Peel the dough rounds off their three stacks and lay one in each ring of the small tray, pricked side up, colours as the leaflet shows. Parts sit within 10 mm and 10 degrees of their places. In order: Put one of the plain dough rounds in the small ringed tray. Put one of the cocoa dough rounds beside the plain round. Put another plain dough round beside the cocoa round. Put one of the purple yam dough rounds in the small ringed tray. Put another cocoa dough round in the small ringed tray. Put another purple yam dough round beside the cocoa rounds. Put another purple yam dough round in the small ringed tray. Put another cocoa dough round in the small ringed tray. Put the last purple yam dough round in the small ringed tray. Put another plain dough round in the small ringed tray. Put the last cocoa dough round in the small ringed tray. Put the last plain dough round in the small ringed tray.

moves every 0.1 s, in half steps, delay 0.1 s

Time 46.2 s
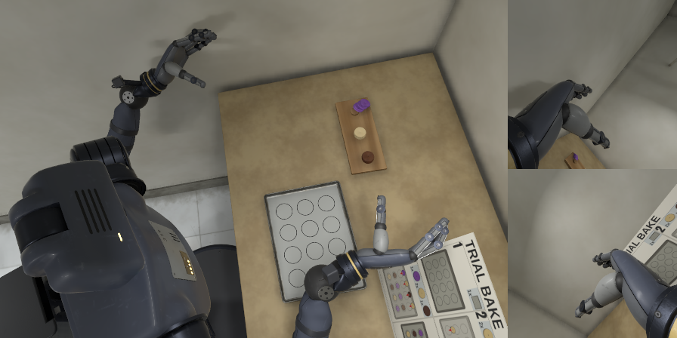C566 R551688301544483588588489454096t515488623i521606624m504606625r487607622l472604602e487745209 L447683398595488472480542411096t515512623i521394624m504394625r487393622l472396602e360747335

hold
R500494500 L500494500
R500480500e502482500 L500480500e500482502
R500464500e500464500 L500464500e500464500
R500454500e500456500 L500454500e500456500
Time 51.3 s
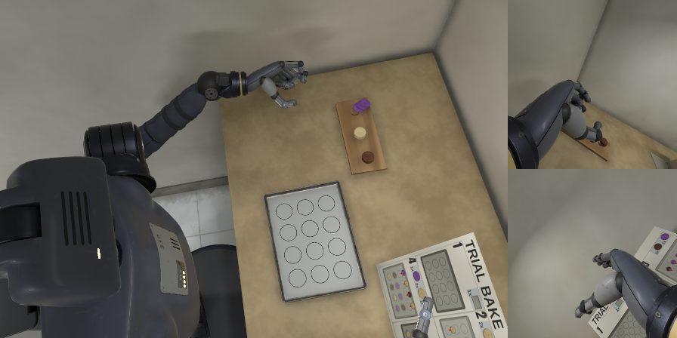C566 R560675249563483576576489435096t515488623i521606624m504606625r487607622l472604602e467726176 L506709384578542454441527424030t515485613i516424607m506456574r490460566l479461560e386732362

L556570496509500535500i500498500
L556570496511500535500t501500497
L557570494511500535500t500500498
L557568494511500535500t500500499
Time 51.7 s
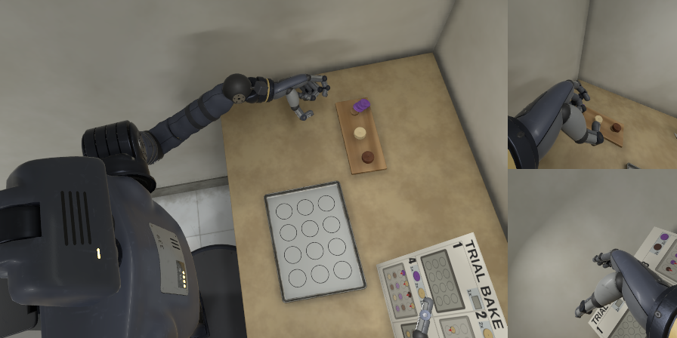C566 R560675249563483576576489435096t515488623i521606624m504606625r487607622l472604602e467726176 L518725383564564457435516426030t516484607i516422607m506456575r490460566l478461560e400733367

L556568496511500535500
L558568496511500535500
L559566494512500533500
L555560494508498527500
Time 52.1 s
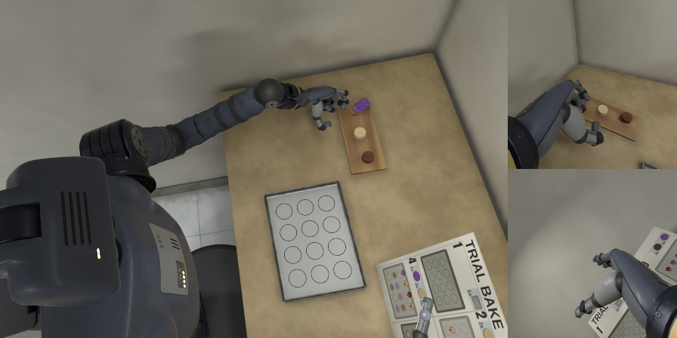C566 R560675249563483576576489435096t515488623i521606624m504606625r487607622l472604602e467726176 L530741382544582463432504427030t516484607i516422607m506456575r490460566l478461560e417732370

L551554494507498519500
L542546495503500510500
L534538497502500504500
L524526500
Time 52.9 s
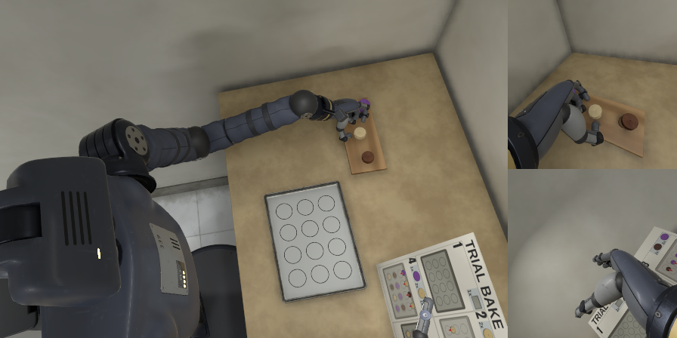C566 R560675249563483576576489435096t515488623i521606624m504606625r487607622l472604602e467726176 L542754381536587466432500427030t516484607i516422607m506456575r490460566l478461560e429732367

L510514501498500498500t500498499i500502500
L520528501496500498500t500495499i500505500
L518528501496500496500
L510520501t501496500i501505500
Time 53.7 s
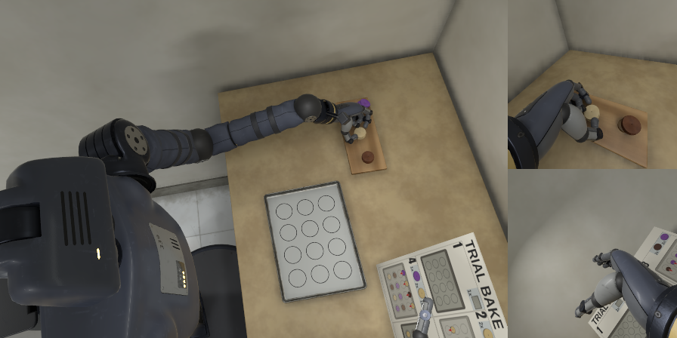C566 R560675249562483576576489435096t515488623i521606624m504606625r487607622l472604602e467726176 L545760382539585464432500427018t517477606i517432607m506456575r490460566l478461560e431732365

Lt500497500i500504500
Lt500501500i500501500
L500496500t500499499i500502499m500500498r500499498l501500498
L500490500t500498499i500503499m500500497r500500497
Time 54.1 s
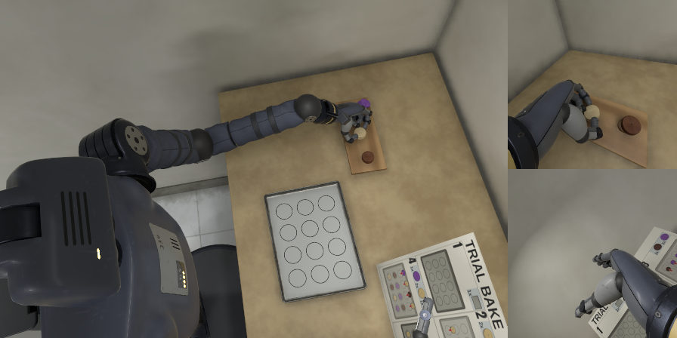C566 R560675249562483576576489435096t515488623i521606624m504606625r487607622l472604602e467726176 L545760381539585464432500427016t517477606i517434608m506456574r490460566l479461559e431732365

L500480500m500500497r500500497l500500497
L500474500m500500497r500500497
L500472500r500499498
L500476500l500499499
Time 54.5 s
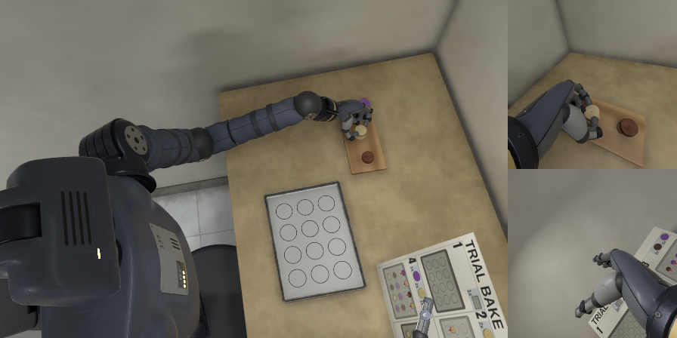C566 R560675249563483576576489435096t515488623i521606624m504606625r487607622l472604602e467726176 L545755381539585464432500427015t517475606i517434608m506456570r490460562l478461556e432732366

L500486500
hold
hold
L493498491
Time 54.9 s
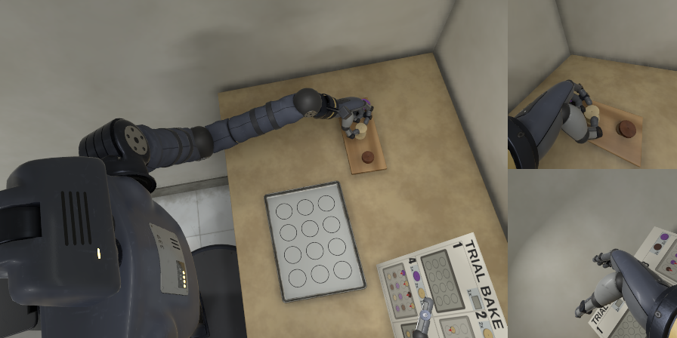C566 R560675249563483576576489435096t515488623i521606624m504606625r487607622l472604602e467726176 L545753382539585464432500427015t517475606i517434608m506456570r490459562l478460556e432731366

L481496483498500498500
L464498467495496492500
L449500452491490485500
L436500439491486483500
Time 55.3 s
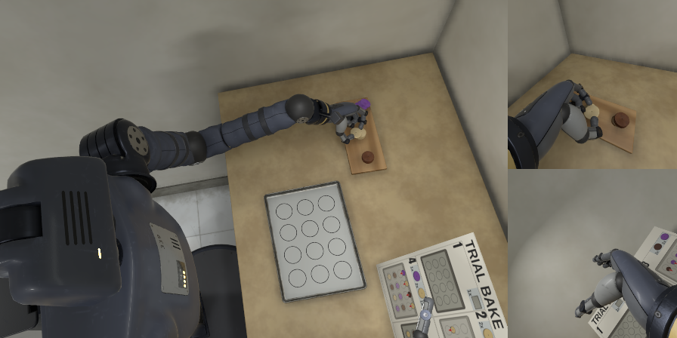C566 R560675249562483576576489435096t515488623i521606624m504606625r487607622l472604602e467726176 L538753375545581463435501424015t517475606i517434608m506456570r490459562l478460556e423736361

L427500430491484483500
L423502426495482488500
L423504426498482494500e414512437
R500500500 L423504426502482502500e420498470
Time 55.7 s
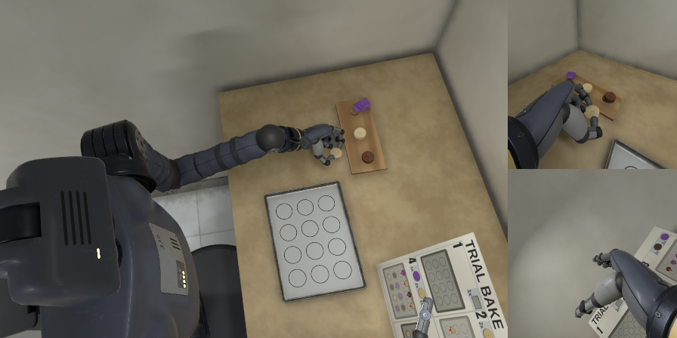C566 R560675249562483576576489435096t515488623i521606624m504606625r487607622l472604602e467726176 L522753359557575467446504416014t517475606i517434608m506456570r490459562l478460556e404742345

L423506426503484508500e431494479
L425508426509484515500e446496474
L427508426513484519500e465496483
L433508433514484523500e484498495
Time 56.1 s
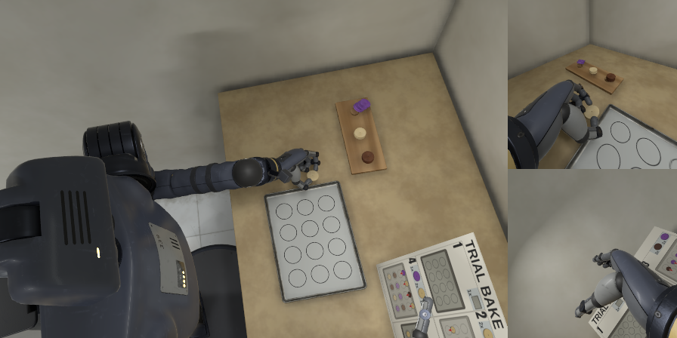C566 R560675249563483576576489435096t515488623i521606624m504606625r487607622l472604602e467726176 L505754343553582479457505410014t517475606i517434608m506456570r490459562l478460556e392740340

L440510441514486527500e504500502
L452510450512490525500e514502505
L461510459511492519500e514502503
L464510465e498500498
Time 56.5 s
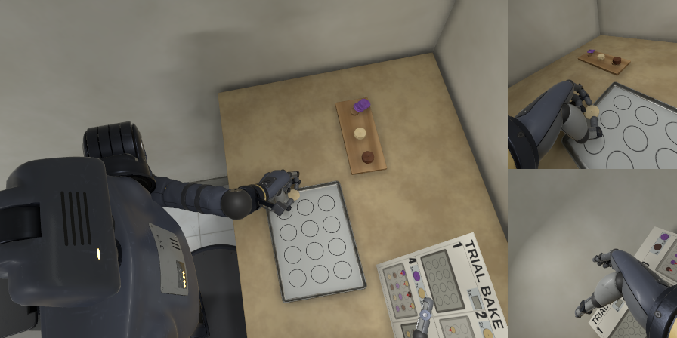C566 R560675249562483576576489435096t515488623i521606624m504606625r487607622l472604602e467726176 L493756333541591491464507407014t517475606i517435608m506456570r490459562l478460556e392740340

L470512472502500506500e484498495
L477512480
L489508489
L496506496
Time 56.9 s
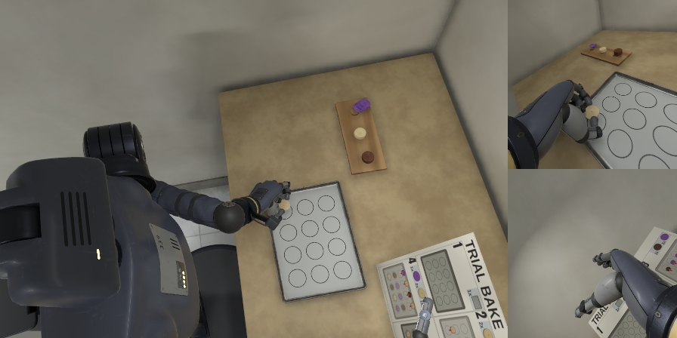C566 R560675249562483576576489435096t515488623i521606624m504606625r487607622l472604602e467726176 L488758328539592492464507407014t517475606i517435608m506456570r490459562l478460556e389740339

hold
hold
hold
L498508498
L498518494
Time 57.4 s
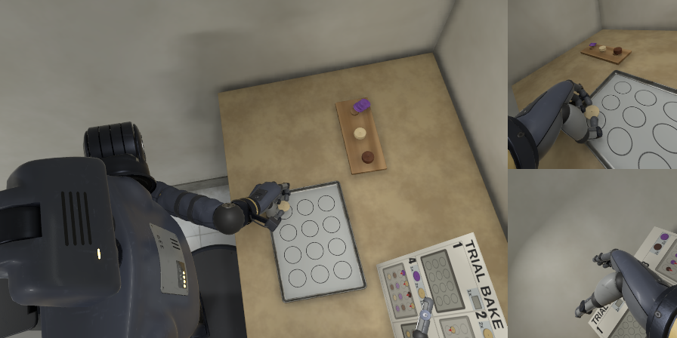C566 R560675249563483576576489435096t515488623i521606624m504606625r487607622l472604602e467726176 L488759328539592492464507407014t517475606i517435608m506456570r490459562l478460556e389740339

L498528494
L500534496
L500528500
L498518502
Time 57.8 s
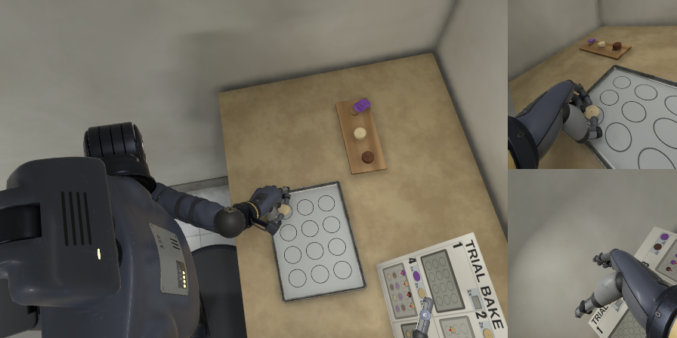C566 R560675249563483576576489435096t515488623i521606624m504606625r487607622l472604602e467726176 L488765327538592492464507407014t517475606i517435608m506456570r490459562l478460556e387739338

L498508500
L500502500
hold
hold
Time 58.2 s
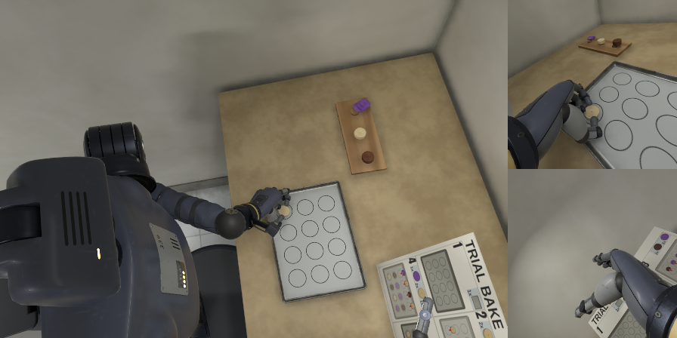C566 R560675249563483576576489435096t515488623i521606624m504606625r487607622l472604602e467726176 L488767327538592492464507407014t517475606i517435608m506456570r490459562l478460556e387739339

Lt500499500
Lt499500500i500501500
Lt500502500i500498500
Lt500503500i500497500
Lt500506500i499492500m500500501r500500501l500500501
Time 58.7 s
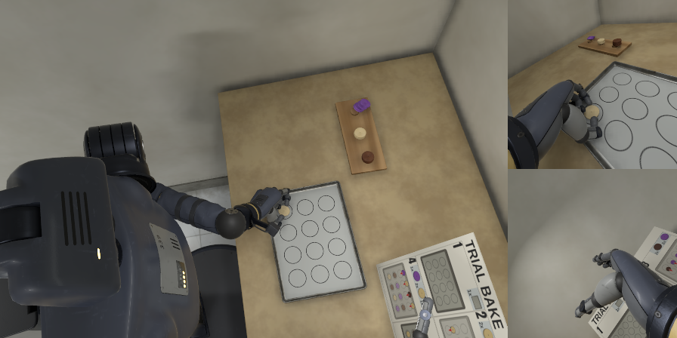C566 R560675249563483576576489435096t515488623i521606624m504606625r487607622l472604602e467726176 L488767327538592492464507407016t517476606i517434608m506456570r490459562l478460556e387739339

Lt499508501i499489500m500500503r500500502
Lt499505501m500500503l500500502
Lm500500503r500500502
Lr500500502
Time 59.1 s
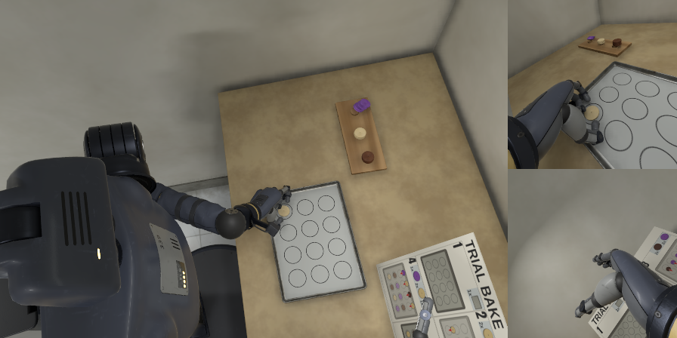C566 R560675249563483576576489435096t515488623i521606624m504606625r487607622l472604602e467726176 L488767327538592492464507407029t516484607i516423608m506457573r490459564l478460557e387739339

hold
L502494500r500501501l501501501
L504484502r500501501
L512476507498502494500e509500513
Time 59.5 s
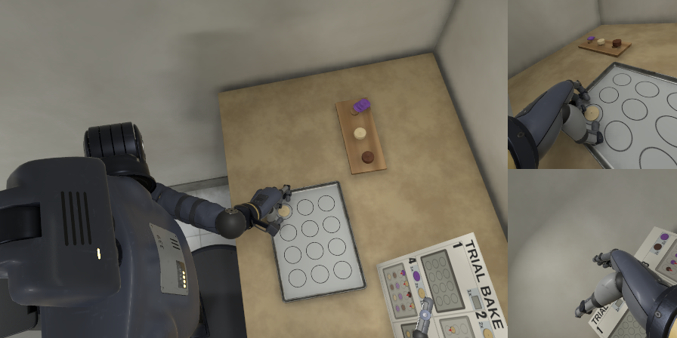C566 R560675249563483576576489435096t515488623i521606624m504606625r487607622l472604602e467726176 L488765327538592492464507407029t516484607i516422608m506457574r490460566l479460559e387739338

L521472514493504487500l500500501
L532474522487508481500
L544476529486510475500
L555480536484512473500
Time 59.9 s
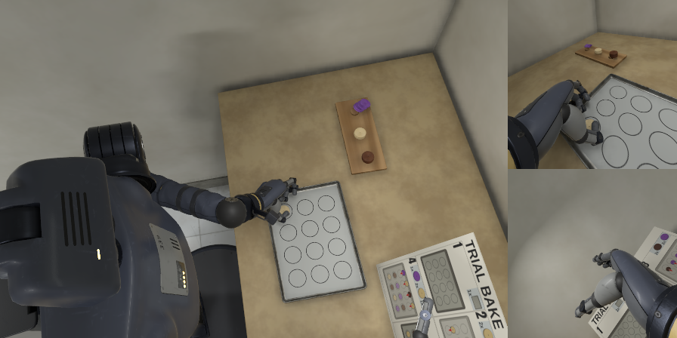C566 R560675249562483576576489435096t515488623i521606624m504606625r487607622l472604602e467726176 L496759331550585483460505409029t516484607i516422608m506457574r490460566l479461560e388738345

L563482541484514473500e515486565
L573486546484516475500e527484572
L581488550486518479500e539484571
L584490554489520485500e553482570
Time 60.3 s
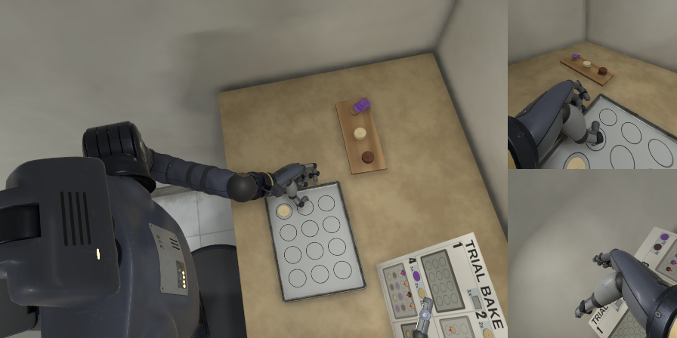C566 R560675249562483576576489435096t515488623i521606624m504606625r487607622l472604602e467725176 L510756339560573468451503413029t516484607i516422608m506457574r490460566l479461560e392736356

L586492555493520489500e563478571
L586494555496518496500e573472570
L586496555502518504500
L581498550505518510500
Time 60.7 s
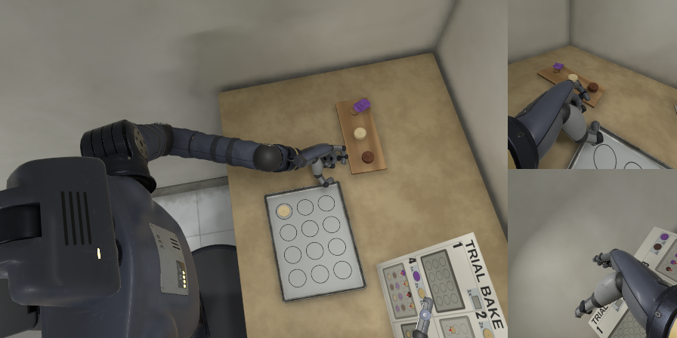C566 R560675249563483576576489435096t515488623i521606624m504606625r487607622l472604602e467726176 L531754352558569456438502422029t516484607i516422608m506457574r490460566l479461560e410730375

L571500545507516513500
L559502539507510511500
L546502531
L533504520
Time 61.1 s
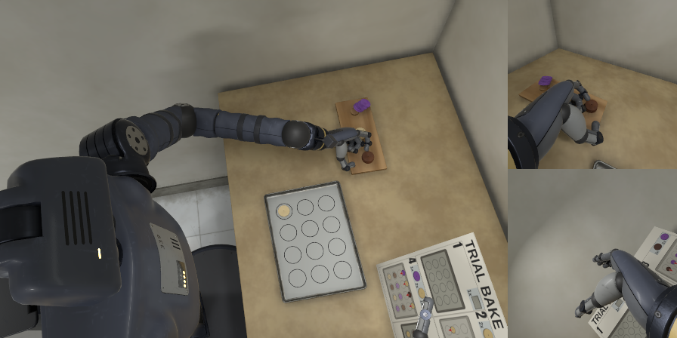C566 R560675249563483576576489435096t515488623i521606624m504606625r487607622l472604602e467726176 L544754360549574454432500427029t516484607i516422608m506457574r490460566l479461560e424724381

L521506512
L510506507
hold
L500500500
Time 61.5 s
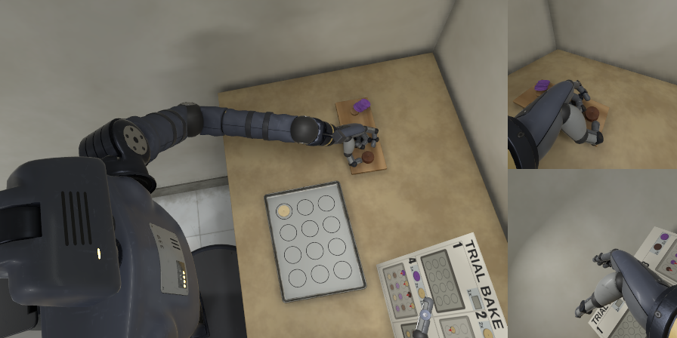C566 R560675249562483576576489435096t515488623i521606624m504606625r487607622l472604602e467726176 L547755362549574454432500427029t516484607i516422608m506457574r490460566l479461560e427723381

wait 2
L506512498t501494499i500504500
L512522499
L512522499i500505500
L506516498i500505500
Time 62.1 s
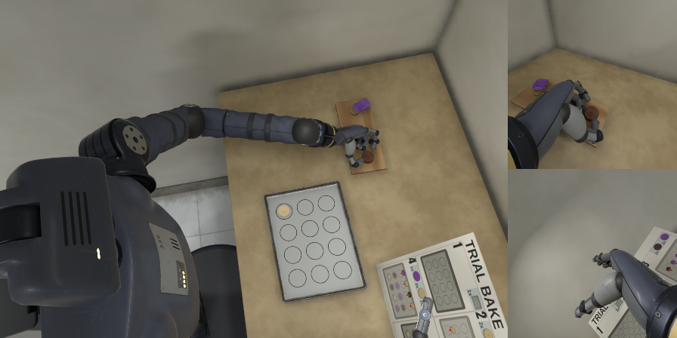C566 R560675249563483576576489435096t515488623i521606624m504606625r487607622l472604602e467726176 L549758362549574454432500427022t517479606i516425608m506457574r490460566l479461560e428724379

L500508500t500499500i501505500
Lt500501500i501505500
Lt500504500i501505500
L500500500i501505500
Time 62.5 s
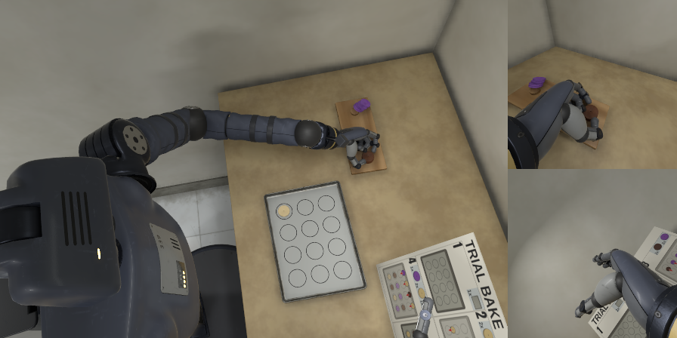C566 R560675249563483576576489435096t515488623i521606624m504606625r487607622l472604602e467726176 L549760362549574455432500427019t517478606i517432608m506457574r490460566l479461560e428725378

Li500505500
Li500505500
L500496500i500505500
L500490500i501505500
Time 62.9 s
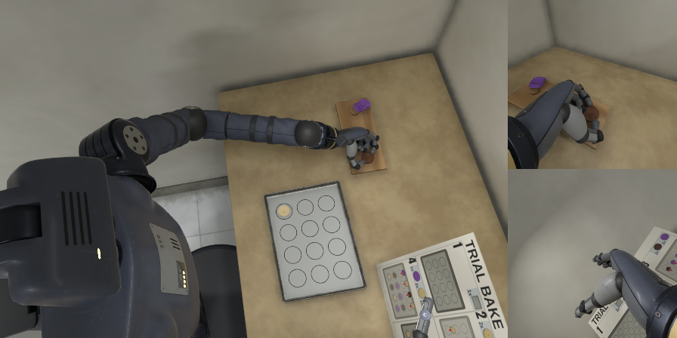C566 R560675249563483576576489435096t515488623i521606624m504606625r487607622l472604602e467726176 L549760362549574455432500427019t517481606i518438608m506457574r490460566l479461560e428725378

L500480500t500498500i501501499l500500499e503488512
L500474500t500497499i500501498m500500498r500499498l500500498e503486514
L500472500t500496499i500502498m500500497r500500497l500500497e503490510
L500476500m500500497r500500497e504494506
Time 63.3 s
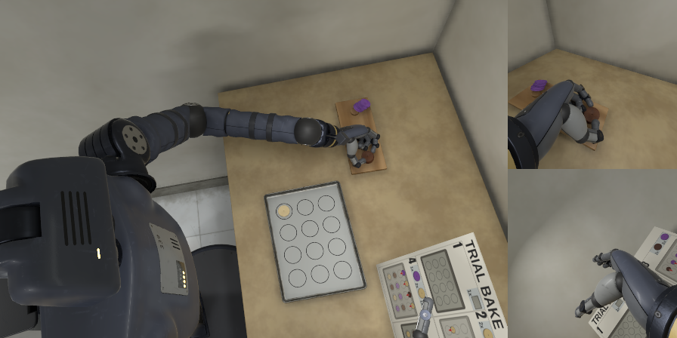C566 R560675249562483576576489435096t515488623i521606624m504606625r487607622l472604602e466725176 L549756362549574455432500427018t517480607i518438608m506457573r490460565l478460558e429723381

L500486500m500500498r500499498l501500498e502496504
Le500500502
hold
hold
